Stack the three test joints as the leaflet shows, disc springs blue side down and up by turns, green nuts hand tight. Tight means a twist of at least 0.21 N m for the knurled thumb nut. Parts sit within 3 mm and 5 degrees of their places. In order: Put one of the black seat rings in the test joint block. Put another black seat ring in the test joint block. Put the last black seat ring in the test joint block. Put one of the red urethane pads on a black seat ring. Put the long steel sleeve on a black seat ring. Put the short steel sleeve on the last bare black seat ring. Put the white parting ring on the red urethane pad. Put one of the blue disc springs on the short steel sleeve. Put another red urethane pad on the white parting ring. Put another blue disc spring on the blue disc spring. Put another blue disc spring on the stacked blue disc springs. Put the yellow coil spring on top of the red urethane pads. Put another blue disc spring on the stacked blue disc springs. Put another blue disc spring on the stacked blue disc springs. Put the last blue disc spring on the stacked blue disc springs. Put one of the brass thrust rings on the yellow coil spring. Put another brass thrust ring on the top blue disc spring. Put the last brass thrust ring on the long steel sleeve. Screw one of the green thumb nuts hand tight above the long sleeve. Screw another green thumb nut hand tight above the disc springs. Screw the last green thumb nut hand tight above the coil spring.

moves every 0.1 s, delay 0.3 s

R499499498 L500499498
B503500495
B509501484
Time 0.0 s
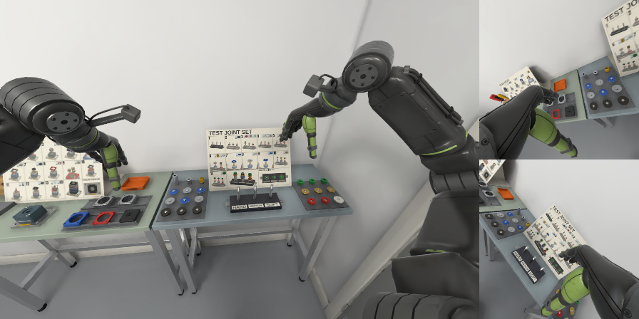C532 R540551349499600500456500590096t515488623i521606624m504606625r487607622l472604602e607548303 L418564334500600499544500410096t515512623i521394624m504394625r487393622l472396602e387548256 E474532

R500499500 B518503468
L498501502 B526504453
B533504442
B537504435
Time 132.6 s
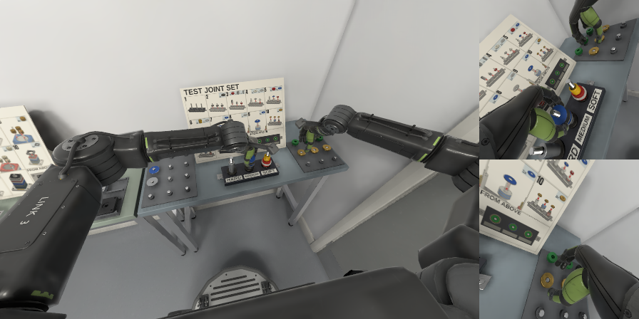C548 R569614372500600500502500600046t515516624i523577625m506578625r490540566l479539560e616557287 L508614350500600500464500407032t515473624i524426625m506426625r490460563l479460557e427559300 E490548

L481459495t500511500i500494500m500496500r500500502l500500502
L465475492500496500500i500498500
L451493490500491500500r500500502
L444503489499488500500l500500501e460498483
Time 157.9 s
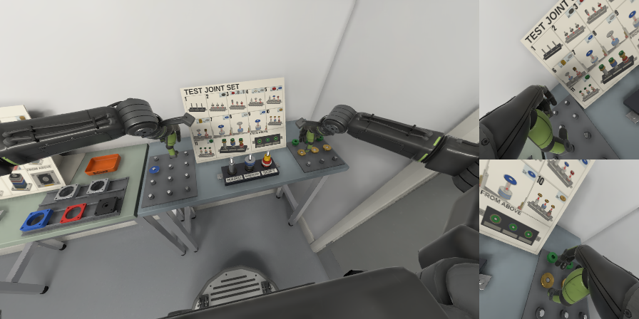C548 R569614372500600500502500600046t515516624i523577625m506578625r490540566l479539560e616557287 L438597350501600500517500401032t516485608i516421609m506457574r490459566l478461559e384542274 E490548

L454509498500493500500
L465517498
L481523499
L494521499
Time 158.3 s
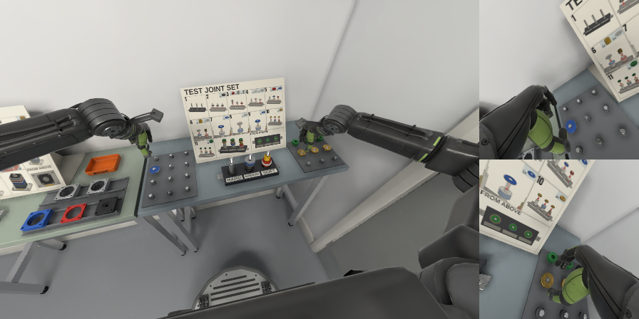C548 R569614372500600500502500600046t515516624i523577625m506578625r490540566l479539560e617557287 L416599349501600500532500405032t516485608i516421609m506457574r490459566l478461559e377544265 E490548

L500513499
hold
hold
hold
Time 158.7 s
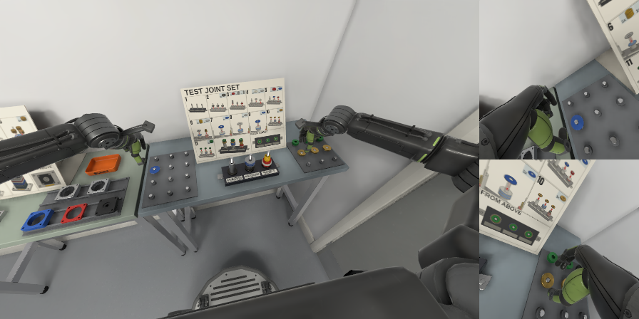C548 R569615372500600500502500600046t515516624i523577625m506578625r490540566l479539560e617557287 L411608349500600500533500405032t516485608i516421609m506457574r490459566l478461559e375548263 E490548

hold
hold
L501499500
hold
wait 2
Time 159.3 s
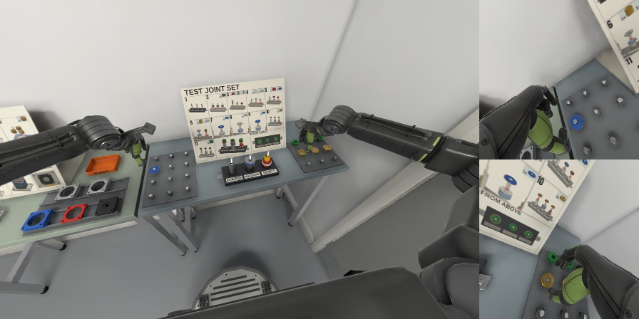C548 R569614372500600500502500600046t515516624i523577625m506578625r490540566l479539560e617557287 L411608349500600500533500406032t516485608i516421609m506457574r490459566l478461559e375548263 E490548

Lt500501501i500499502m500500501
Lt501505508i501493510m499499512
Lt502513514i502484515m499486535
Lt499521514i504478512m499463547
Lt499520507i507483505m501442537
Li504494501m501451517
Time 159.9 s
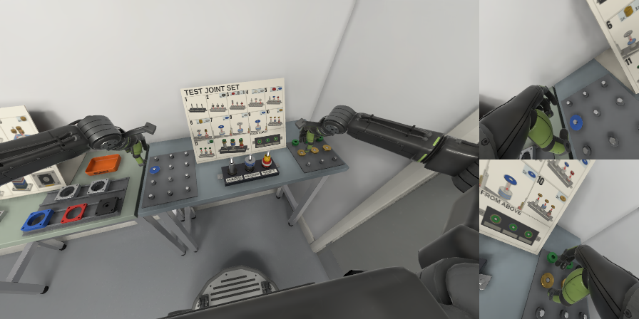C548 R569614372500600500502500600046t515516624i523577625m506578625r490540566l479539560e617557287 L411608349500600500533500406042t517491616i516412619m505456588r490459566l478461559e375548263 E490548

Lt499507499i504497500m501472502
Lm501489500
Lm500496500
Lm500498500
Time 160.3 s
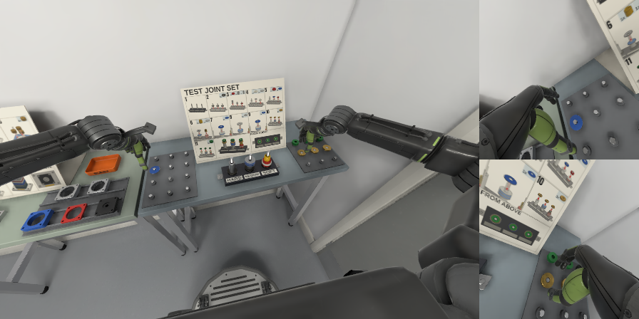C548 R569614372500600500502500600046t515516624i523577625m506578625r490540566l479539560e616557287 L411608349500600500533500406096t516511623i522396625m506398626r490459566l478461559e375548263 E490548

L500504499t500488501i500512501m500512499
L500515499t500488502m500512500
L500525499t500486501i500513500m500512500
L500531500t500491501i500511500m500512501e502509505
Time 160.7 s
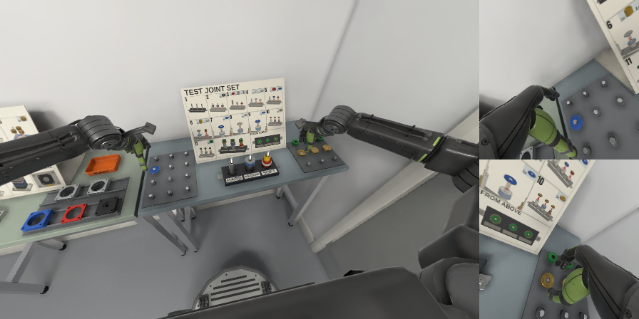C548 R569614372500600500502500600046t515516624i523577625m506578625r490540566l479539560e616557287 L411609349500600500533500406096t515511623i524397625m506396625r490459566l478461559e375549263 E490548

L500531500i500512500m500512500
L500526499i500511500m500512500
L500520498t500499498i500505500m500505500
L500512499t500494499i500503500m500504500
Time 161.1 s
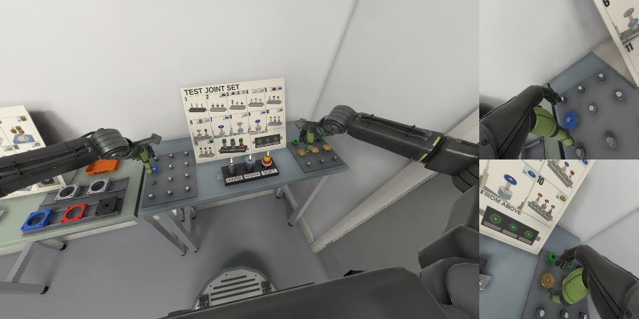C548 R569614372500600500502500600046t515516624i523577625m506578625r490540566l479539560e617557287 L411621350500600500533500406067t515496627i523414625m506413626r490459566l478461559e377553265 E490548

L500505499t500491499
Lt500501500
L500500499t500497500i500503500m500504499r500500499l501499499
Lt501495500i500504500m500504499r500500497l501500497
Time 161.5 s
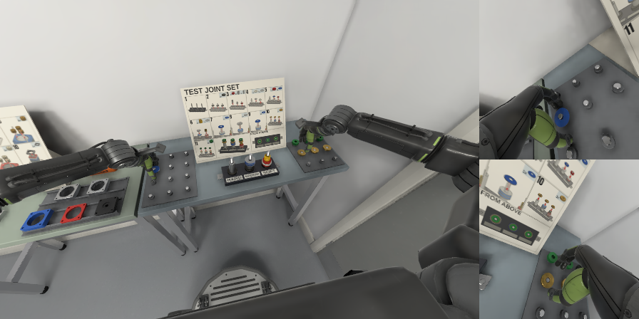C548 R569614372500600500502500600046t515516624i523577625m506578625r490540566l479539560e617557287 L411627350500600500533500406056t515491624i523420625m506420626r490459566l478461559e377556266 E490548

Ll501500497
Lr500500497l501500497
Lt500496500r500500497l500500497
Lt500498500i500499500m500499500
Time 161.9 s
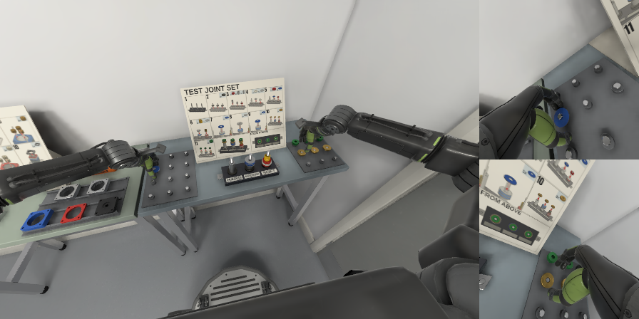C548 R569614372500600500502500600046t515516624i523577625m506578625r490540566l479539560e616557287 L411627350500600500533500406048t515487624i523424625m506424625r490459563l479461557e377556266 E490548

L499500499t499500500m500498500r499499498l500499499
Lt500501500i500498500r499499500
Lr500500501l500499501
Lt500502500r500500502l500500502
Li500499500m500499501
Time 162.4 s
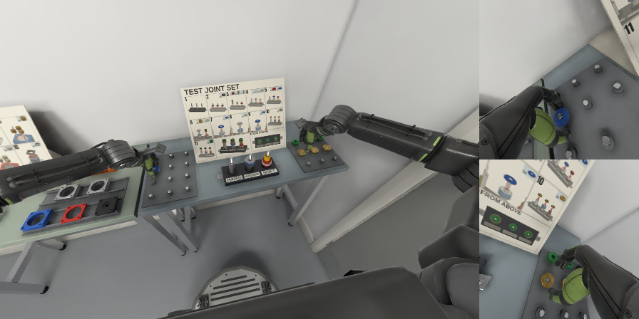C548 R569614372500600500502500600046t515516624i523577625m506578625r490540566l479539560e616557287 L411627350500600500533500406048t516485624i523423625m506422625r490459560l479460554e377556266 E490548

Lr500500502l500500502
hold
Li500499500r500501502
Lm500499500l501500501
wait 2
Li500508500m500507500
Lt499500500r500500499
L500495499l500500499
L500484499t500498500i500503500m500503500
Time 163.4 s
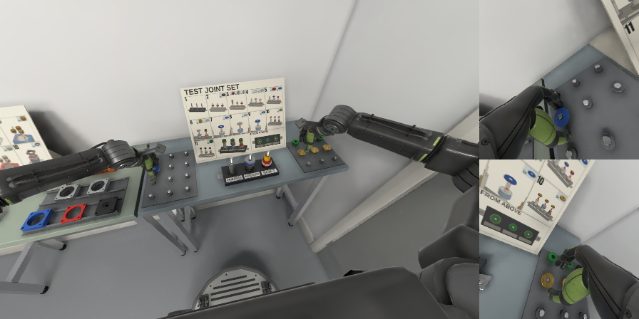C548 R569614372500600500502500600046t515516624i523577625m506578625r490540566l479539560e616557287 L411627350500600500533500406050t516486624i524422625m506422625r490460564l479460558e377556266 E490548

L500469499t500498500i500503500m500503500r500499499
L501456499t500498500
L505458499t500497500i500503500m500503500e499482498
L505477499t500494500i500505500m500505500r500501503l500501503e501487501
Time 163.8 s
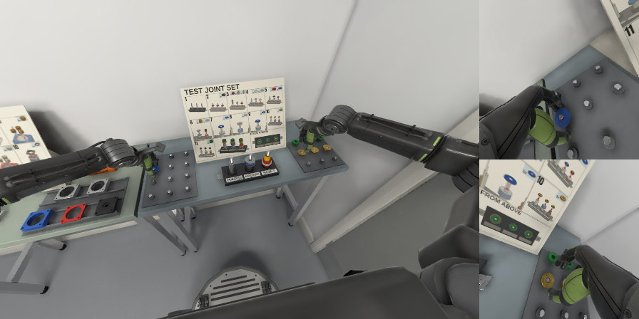C548 R569614372500600500502500600046t515516624i523577625m506578625r490540566l479539560e617557287 L411623349500600500533500406042t515486624i524429625m506429625r490460563l479460557e376553264 E490548

Lt500494500i500505500
Lt500494500i500505500m500505500
Lt500495500i500505500m500505500r500500501
Lt500495500i500505500m500505500
